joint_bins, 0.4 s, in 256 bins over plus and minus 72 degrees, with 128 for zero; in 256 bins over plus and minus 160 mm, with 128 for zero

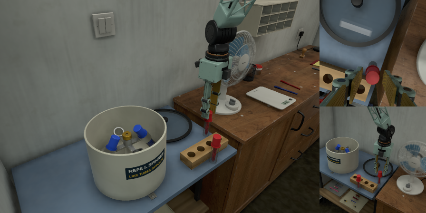R joints 19 46 103 0 32 -30, 767 -257 138, 0 0 -100, 18 -98 0, 49. Torso joints 163. Camera 262 418 658, 67 -53 -52, -62 -79 0

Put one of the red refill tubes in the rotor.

128 129 128 128 127 128 70 128
